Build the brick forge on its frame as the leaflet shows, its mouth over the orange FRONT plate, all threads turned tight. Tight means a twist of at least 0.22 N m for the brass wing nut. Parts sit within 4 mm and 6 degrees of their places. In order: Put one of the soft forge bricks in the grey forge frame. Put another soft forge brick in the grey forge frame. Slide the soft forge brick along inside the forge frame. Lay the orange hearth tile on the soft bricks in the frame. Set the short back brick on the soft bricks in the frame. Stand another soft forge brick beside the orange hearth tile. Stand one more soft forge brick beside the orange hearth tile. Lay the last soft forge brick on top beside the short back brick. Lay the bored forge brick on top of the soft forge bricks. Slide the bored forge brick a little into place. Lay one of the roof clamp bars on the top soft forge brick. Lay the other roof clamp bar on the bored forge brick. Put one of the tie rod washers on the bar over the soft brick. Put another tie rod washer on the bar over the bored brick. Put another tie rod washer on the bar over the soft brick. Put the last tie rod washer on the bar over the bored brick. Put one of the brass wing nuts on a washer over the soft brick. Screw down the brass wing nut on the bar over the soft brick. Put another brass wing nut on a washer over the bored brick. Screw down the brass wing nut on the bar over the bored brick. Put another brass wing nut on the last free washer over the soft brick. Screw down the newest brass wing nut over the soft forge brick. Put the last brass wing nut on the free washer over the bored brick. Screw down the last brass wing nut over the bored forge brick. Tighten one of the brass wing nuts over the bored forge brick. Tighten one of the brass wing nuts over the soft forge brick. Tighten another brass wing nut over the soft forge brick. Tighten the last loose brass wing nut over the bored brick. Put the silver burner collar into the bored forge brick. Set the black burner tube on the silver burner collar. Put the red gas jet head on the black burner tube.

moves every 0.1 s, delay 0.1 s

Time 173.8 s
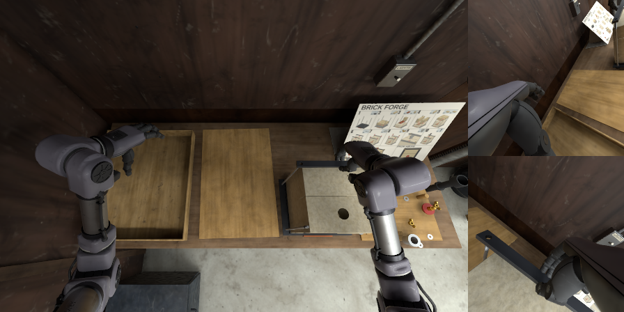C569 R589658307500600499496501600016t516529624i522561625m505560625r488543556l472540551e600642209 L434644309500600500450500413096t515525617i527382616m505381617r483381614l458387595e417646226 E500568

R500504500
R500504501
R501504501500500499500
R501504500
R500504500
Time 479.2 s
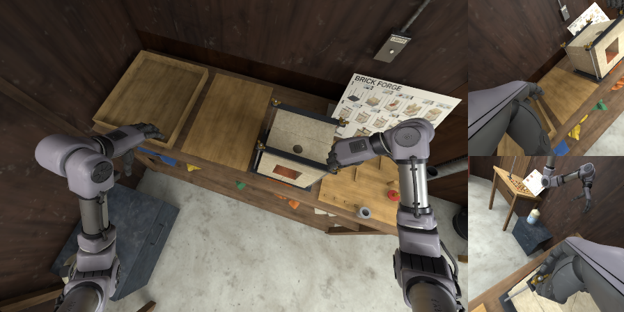C569 R588664304500600500400500494009t515530625i522563625m505544574r489540566l473538560e610635231 L436646307500600500451500413096t515525617i527382616m505381617r483381614l458387595e419648224 E500568

R502500499500540500500
R501500499500542500500
R500500499501542500500
R500500499501542500500
R500500499501543500500
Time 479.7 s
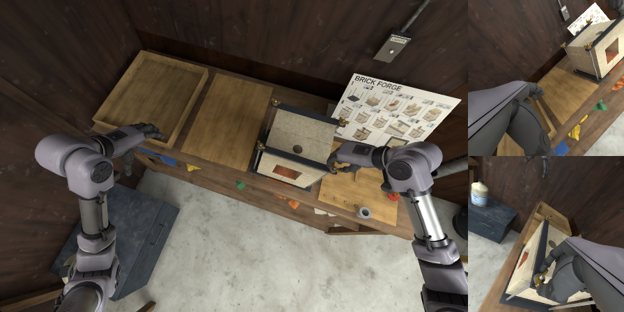C569 R589665303501600499421501562009t513529625i522563625m505544574r489540566l473538560e620631212 L436646307500600500451500413096t515525617i527382616m505381617r483381614l458387595e419648224 E500568

R500500499501543500500t503500499
R500499499501542500500
R500500499501543500500t504500500i500500501
R500499499500544500500t505500500
R500499499500543499500
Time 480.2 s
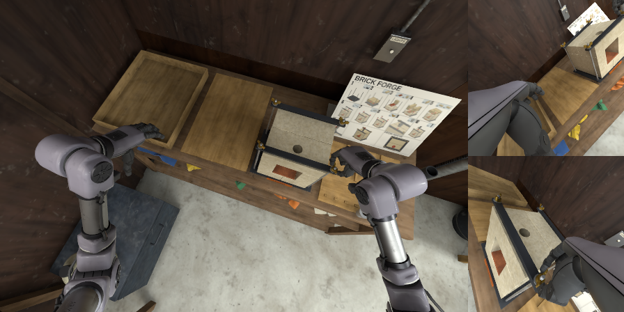C569 R589665303499600500489500599009t513529624i522563625m505544574r489540566l473538560e602645203 L436646306500600500451500413096t515525617i527382616m505381617r483381614l458387595e419648224 E500568

R499500499500542499500
R499500499499544499500t506501500i500501500
R499499499499543499500
R498499499499541499500t507501500
R498499500499533499500i500500499
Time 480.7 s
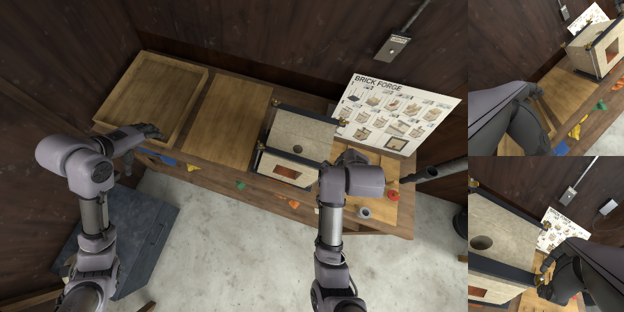C569 R589664302499600500563500577010t513529624i522564626m505544574r489540566l473538560e564655213 L436646307499600500451500413096t515525617i527382616m505381617r483381614l458387595e419648224 E500568

R499499500500525499500t508501500i500500499
R499499500500521500500
R499499500500519500500t509501501
R500499501500514500500t505502500i500497499
R500499501500510500500t504507499i500493498m500500497r500500498l500500498
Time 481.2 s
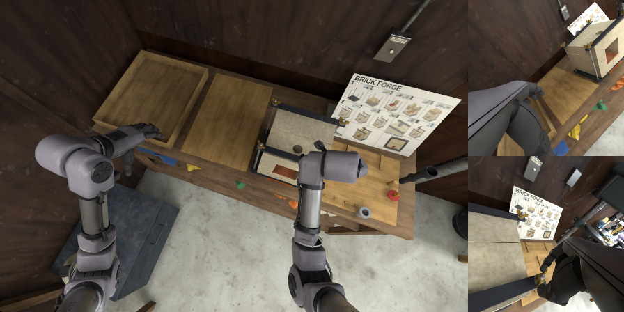C569 R589665302500600500591500540009t512530624i522565625m505544574r489540566l473538560e552654221 L436646307500600500451500413096t515525617i527382616m505381617r483381614l458387595e419648224 E500568

R500499500500508500500t504511497i499489497r500500497
R500499500499507499500t505510498m500500497l500500497
R500499500499508499500t505508498i499491498m500500497r500500497
R500499499500508500500t506507499i499493498m500500497r500500497l500500498
R500499499500507500500t507505500i500494499m500500497l500500498
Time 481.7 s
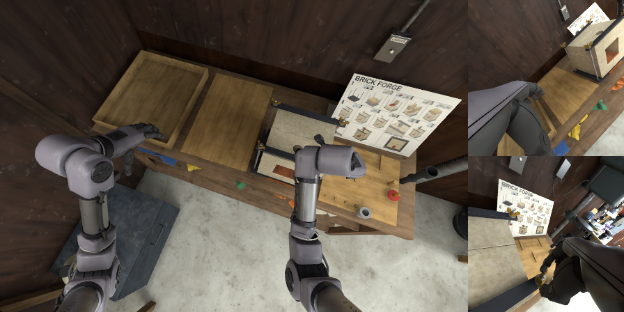C569 R589665302500600500596500527007t508531623i522563625m505544571r489540563l473538557e551653224 L436646307500600500451500413096t515525617i527382616m505381617r483381614l458387595e419648224 E500568

R501499499499507500500t508503500i500495499m500500497r500500497l500500498
R501499499500508500500t508502500i500496499r500501498l500501498
R501500498500508500500t508502500i500497499m500501500r500501500l500501500
R500500498499507500500t508501500m500500502r500501502
R500500498499507500500t507501500i500498499m500500503r500500503l500500502
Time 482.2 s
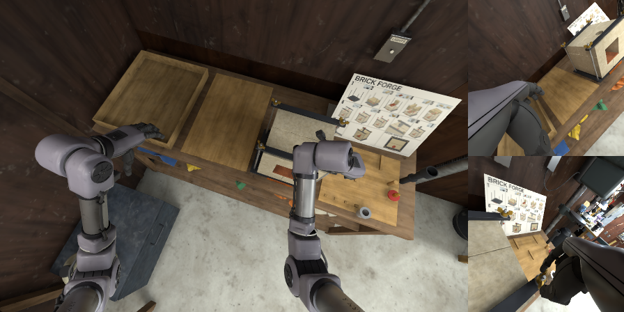C569 R589664303500600501598500517008t508530624i522564626m505544567r488541559l473538554e550652226 L436646307500600500451500413096t515525617i527382616m505381617r483381614l458387595e419648224 E500568

Rm500499503
Ri500498500r500499502l500499502
Rt507502500i500497499m500500502
Rt507504500i499495499m500501500
R500500499500500500500t507503500m500500499r500500499l500500499
Rm500500498
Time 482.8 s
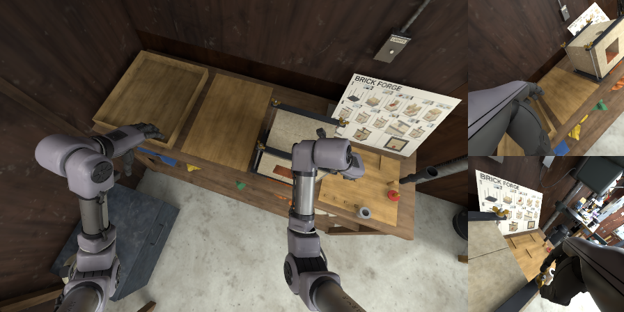C569 R589664302500600500599500511008t508530623i522564625m505544571r489540563l473538557e550652228 L436646307500600500451500413096t515525617i527382616m505381617r483381614l458387595e419648224 E500568

Ri500496499
Rr500501499
R500500500500500500500
hold
hold
hold
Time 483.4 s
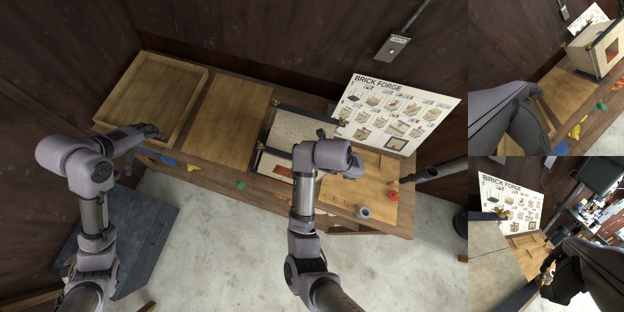C569 R589664303500600501599500513008t508530623i522564626m505544569r488541561l473538556e550652227 L436646307500600500451500413096t515525617i527382616m505381617r483381614l458387595e419648224 E500568

Rl500501499
R500500499499499500500i500497499l500501500
R501499498499495500500t506500501i500499500m500500502r500499502l500500502
R501499498500493500500t506497501i500502500m500500504r500499504l500499504
R501500499500493500500t506496501i500503500m500500505r500499504
R500499499500491500500t506496501r500500503
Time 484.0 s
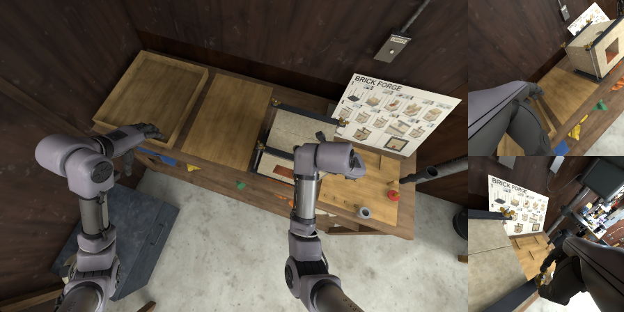C569 R589664302500600500598500522010t510529624i522565626m505543572r489540564l473538558e551653226 L436646307500600500451500413096t515525617i527382616m505381617r483381614l458387595e419648224 E500568

R500499500500490499500t506496500i500503500
R501498500500491499500t506496500
R500497500500492500500t505497500i500502500
R500492501t504498500
R500486501t501500500i500499500
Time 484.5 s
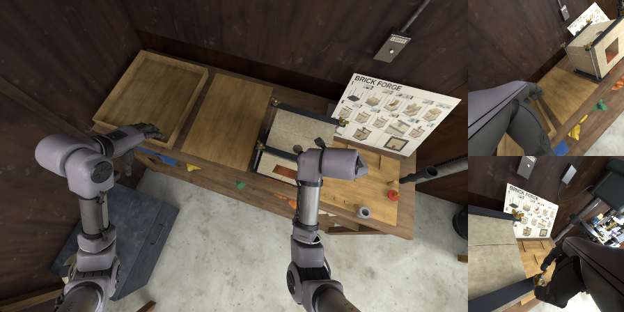C569 R589663302500600500592500538017t516524624i522568626m505544574r489540566l473538559e552653222 L436646306500600500451500413096t515525617i527382616m505381617r483381614l458387595e419648224 E500568

R500484501t499502500i500499500
R500488500500497500500t498507499i499495499m500500499r500500499l500500499
R500493500500479500500t499511498i499491498m500500497r500500497l500500497
R500497500500460500500t499502500i500498500m500499500r500499500l500500501
R501500499500453500500i500502501m500500501r500500501l500500501
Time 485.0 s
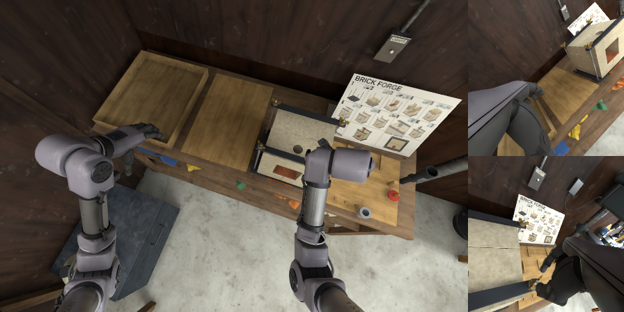C569 R589657302500600500582500557006t516531623i522561624m505544573r489540564l473538558e554653223 L436646307500600500451500413096t515525617i527382616m505381617r483381614l458387595e419648224 E500568

R501500500500451500500t500501500i500499500m500500501r500500501l500500501
R500500500500449500500t500499501i500500501m500501501r500500501l500500501
R499500499500449501500t500502500i500498500l500500501
R499500499500450501500t500499501i500502501
R500500499500450502500i500501500
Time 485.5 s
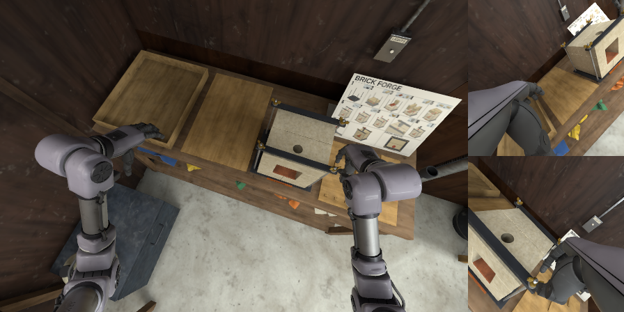C569 R589657302502600500503500600008t515530624i522562626m505544575r489540566l473537560e590650209 L436646307500600500451500413096t515525617i527382616m505381617r483381614l458387595e419648224 E500568

R499500499500450502500t500499500
R501498500500453502500l500500499
R504489501500471502500
R511482503500488502500
R524491506500490502500
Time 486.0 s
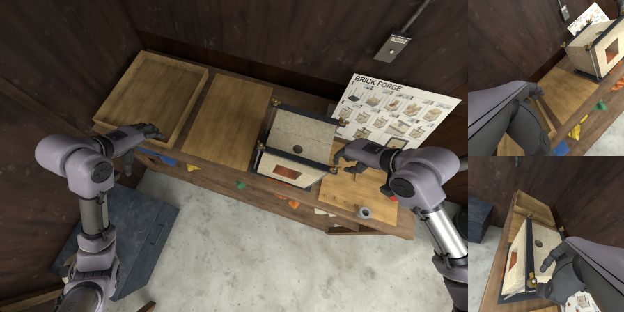C569 R590655302501600500436501577009t515529624i522563626m505544575r489540566l473538559e628623208 L436646307500600500451500413096t515525617i527382616m505381617r483381614l458387595e419648224 E500568

R536503510500487501500
R541510511500486501500
R538512510500487500500
R531510507500489500500
R522507505500492500500
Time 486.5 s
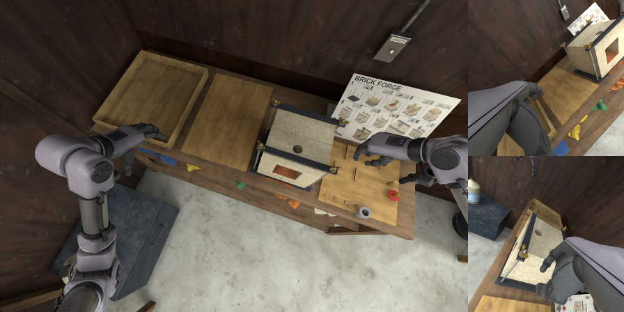C569 R609657307500600500419500559009t515529624i522563626m505544575r489540566l473538559e635612214 L436646307500600500451500413096t515525617i527382616m505381617r483381614l458387595e419648224 E500568

R511504503
hold
hold
hold
hold
B501500501
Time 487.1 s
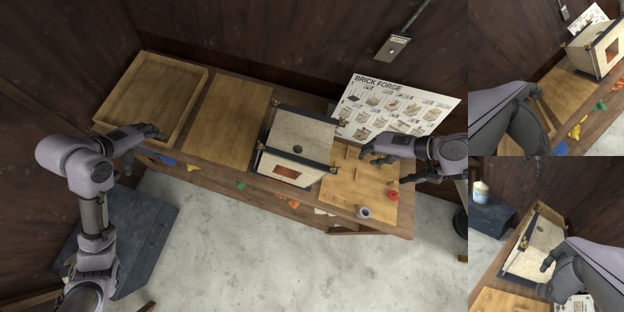C569 R613658309500600500416500555009t515529624i522563626m505544575r489540566l473538559e633614217 L436646307500600500451500413096t515525617i527382616m505381617r483381614l458387595e419648224 E500568

B506504511
B515510528
B524516544
B527519551
B525518548
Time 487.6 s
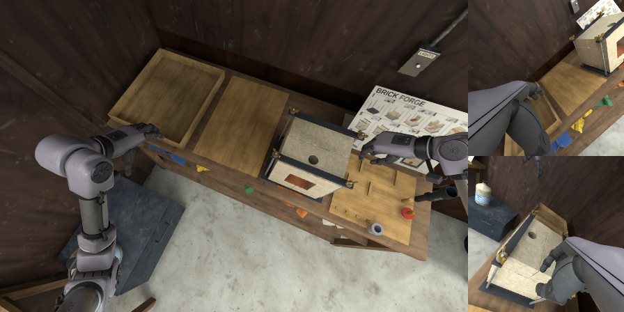C568 R604657313500600500415500553009t515529624i522563626m505544575r489540566l473538559e627613217 L427645308500600500452500412096t515525617i527382616m505381617r483381614l458387595e413647225 E500568

B518512535
B508505515
hold
hold
hold
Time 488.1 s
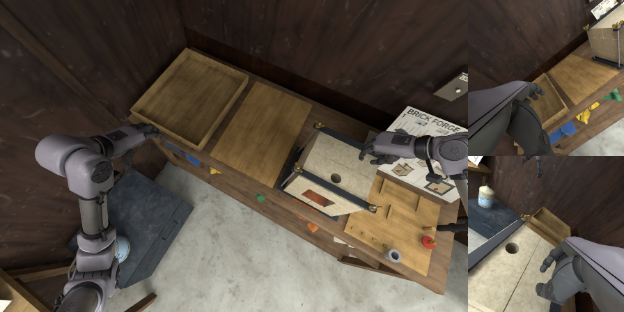C568 R612655311500600500416500555009t515529624i522563626m505544575r489540566l473538559e632611219 L435643309500600500451500413096t515525617i527382616m505381617r483381614l458387595e418645226 E500568

hold
hold
R512496503500496500500
R525493506500491500500
R536489510500488500500
R540489510500486500500
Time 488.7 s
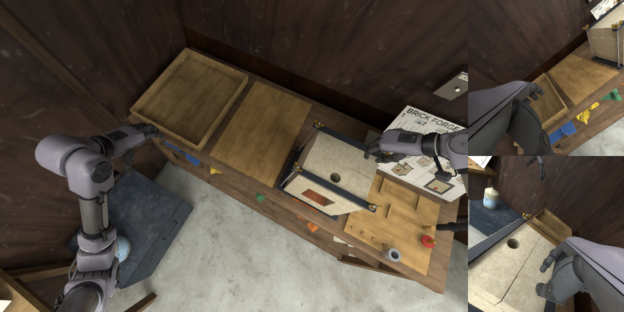C568 R615654311500600500414500551009t515529624i522563626m505544575r489540566l473538559e630610222 L433643308500600500451500413096t515525617i527382616m505381617r483381614l458387595e417645225 E500568

R542491511500485499500
R538496510499486499500
R521507506499491499500
R507515502
R501515499
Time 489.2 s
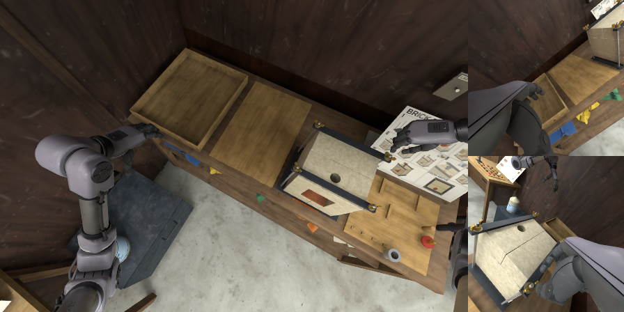C568 R635651316499600501404499528009t515529624i522563626m505544575r489540566l473538559e624610241 L433643308500600500451500413096t515525617i527382616m505381617r483381614l458387595e417645225 E500568

R501508500
hold
R500500500500500500500
hold
R500500500
R500501500
R500506500
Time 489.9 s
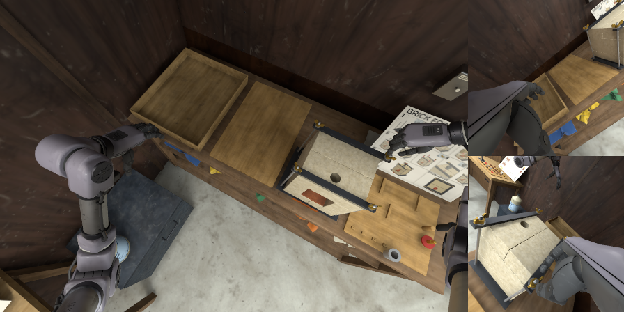C568 R636655316500600500404500527009t515529624i522563626m505544575r489540566l473538559e622611242 L433643308500600500451500413096t515525617i527382616m505381617r483381614l458387595e417645225 E500568

R500512500
R499514500
R499512500500503500500
R501507500500518499500
R502502500500533499500
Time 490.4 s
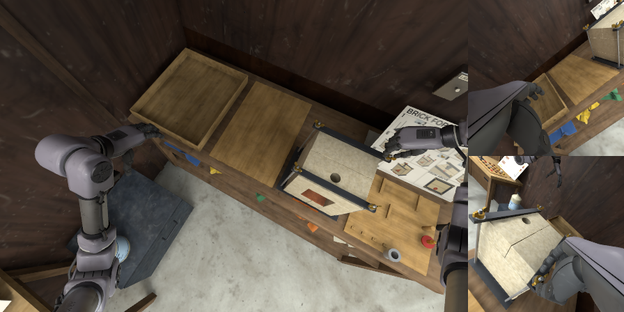C568 R635661316500600500404500529009t515529624i522563626m505544575r489540566l473538559e621613242 L433643308500600500451500413096t515525617i527382616m505381617r483381614l458387595e417645225 E500568

R502500499500540500500
R501500499501543501500
R500500499501542501500
R500499499501541500500
R499499500501542500500
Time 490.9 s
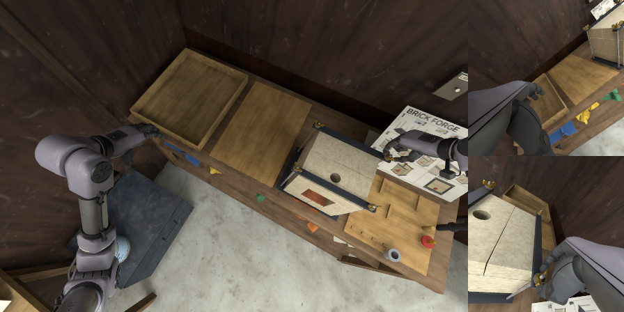C568 R636662316501600499447502585010t514529624i522564626m505544575r489540566l473538559e632610219 L433643308500600500451500413096t515525617i527382616m505381617r483381614l458387595e417645225 E500568

R499499500502542501500t502500500
R499500500502543500500
R499500500501541500500t504501500
R499499500501542500500
R499499500500542499500i500499499
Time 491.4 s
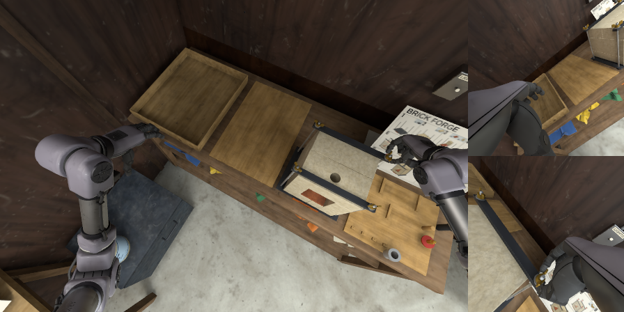C568 R636662315499600499523501597010t513529624i522564626m505544575r489540566l473538559e629615209 L433643308500600500451500413096t515525617i527382616m505381617r483381614l458387595e417645225 E500568

R499500500500543499500t505502500
R499499500500541500500t506502500
R499499500500533500500i500499500
R499499500500524499500t504504499i500497499m500500499
R499499500500521499500t503508498i499493498m500500497r500501498l500500498
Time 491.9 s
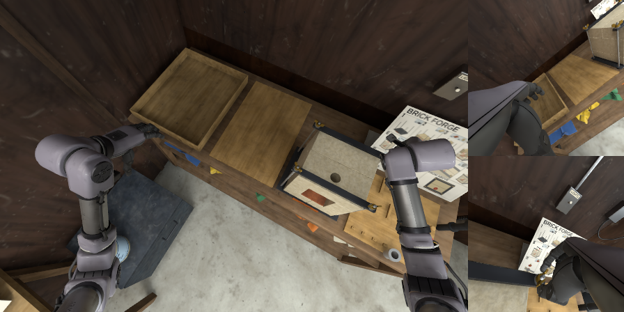C568 R636662315499600500579501562010t512529624i522564625m505544575r489540566l473538559e610634220 L433643308499600500451500413096t515525617i527382616m505381617r483381614l458387595e417645225 E500568

R499499500499520499500t504511497i499490497r500500497
R500499500499519499500t505510498m500500497l500500497
R500499500500518499500m500500497r500500497
R500499500500515500500m500500497r500500497l500500498
R500499500499510500500t506508499i499492498m500500497l500500498
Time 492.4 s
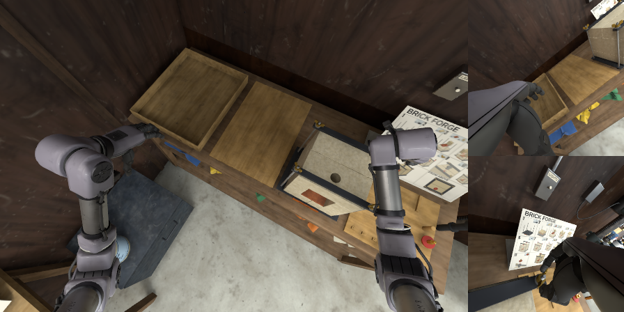C568 R636662315500600501597500526008t509531623i522563625m505544571r489540563l473538556e599638230 L433643308499600500451500413096t515525617i527382616m505381617r483381614l458387595e417645225 E500568

R500499500499507500500t506507499i499493498m500500497r500500497l500500498
R500499499500507500500t506505499i499494498m500500497l500501498
R500499499500507500500t507504500i500495499m500500497r500501498
R500499499500507499500t507502500i500496499m500500499r500502499
Ri500497499m500500501r500501501l500500501
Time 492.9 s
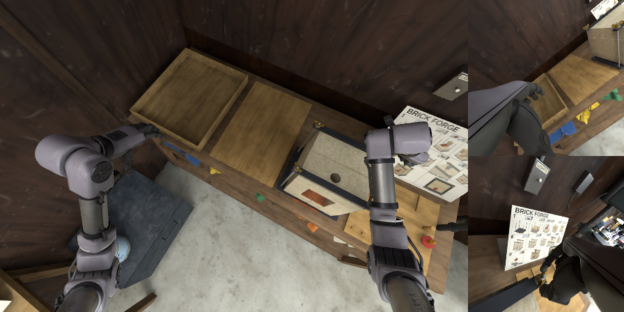C568 R636662315499600500599501513008t509531624i522564625m505544566r489540559l473538553e597638234 L433643308500600500451500413096t515525617i527382616m505381617r483381614l458387595e417645225 E500568

Rt507501500i500497499m500500503r500500502l500500502
Rt506501500m500499504r500499503l500500503
Rm500499504r500499503
R500499499499503500500t506502500i500496499
R500499499499509500500t506503500i500495499
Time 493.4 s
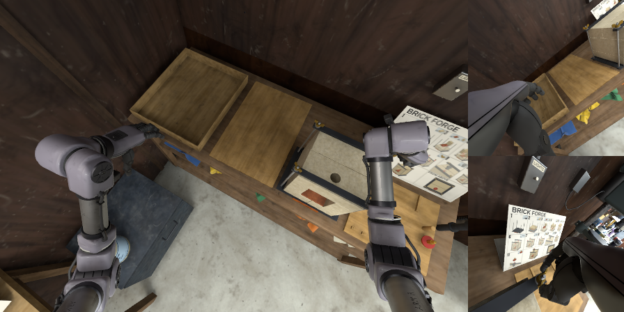C568 R636662315500600501600500509008t509530624i522565625m505543570r489541561l473538556e596638235 L433643308500600500451500413096t515525617i527382616m505381617r483381614l458387595e417645225 E500568

R500499499500514500500m500501499r500500499l500500499
R500499499500511500500m500501498
Rr500501499
Rt507502500i500496499
Rt506501500i500497499m500500501r500500501l500500501
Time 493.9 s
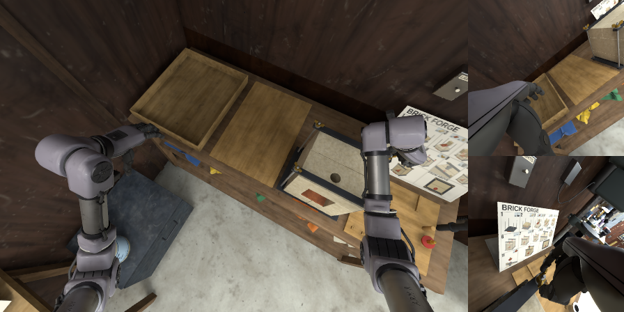C568 R636662315500600500600500496009t509530624i522564626m505544569r489541561l473538555e593638239 L433643308500600500451500413096t515525617i527382616m505381617r483381614l458387595e417645225 E500568

R500500500500500500500
Rm500499502r500499502
Rl500500501
hold
Rm500500501
R500500499500498500500t506500501i500498500l500499501
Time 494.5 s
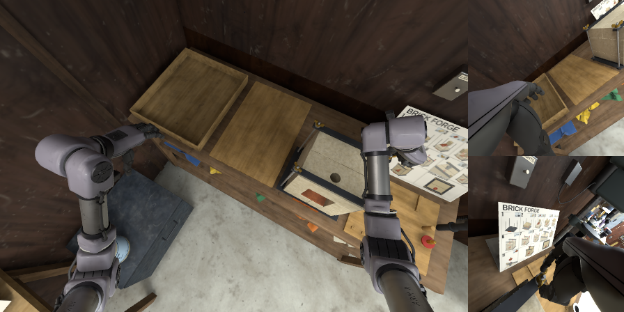C568 R636662315500600500600500497009t509530624i522564625m505543571r489540563l473538557e594638239 L433643308500600500451500413096t515525617i527382616m505381617r483381614l458387595e417645225 E500568

R501499498500494500500t506498501i500501500m500500502r500500502l500499502
R501499499500493500500t506497501i500502500m500500503
R500500499500492500500t505497500r500500502l500500502
R500499499500491500500t505497500i500502500
R501498500500490500500t505496500i500502500r500500501
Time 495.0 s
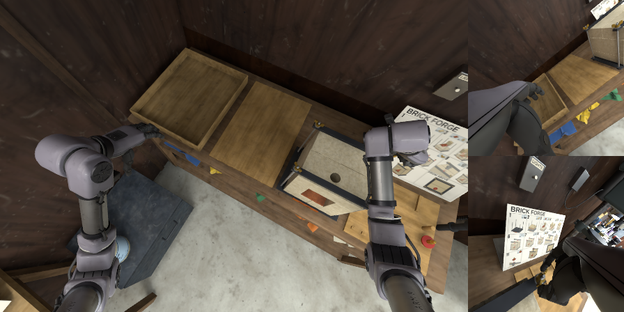C568 R636662315500600500600500510011t512528624i522565625m505543574r489540565l473538559e596638235 L433643308500600500451500413096t515525617i527382616m505381617r483381614l458387595e417645225 E500568

R501498500500491500500t505497500i500502500
R500498500500492500500i500502500
R500493501500495500500t503499500
R500487501t501502500i500498500
R500484501t499508499i499493499m500500498r500500498l500500498
